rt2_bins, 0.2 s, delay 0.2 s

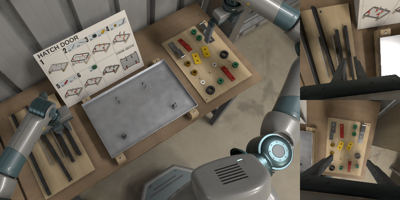R 572 -481 194, 0 0 -100, -1 -100 0, 128. L 592 300 59, 0 0 -100, 0 -100 0, 28. Base. Camera 138 155 1169, 31 -20 -93, -53 -85 0

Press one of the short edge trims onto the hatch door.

0 128 128 128 128 128 128 0 128 128 121 128 128 128 199 128 128 128
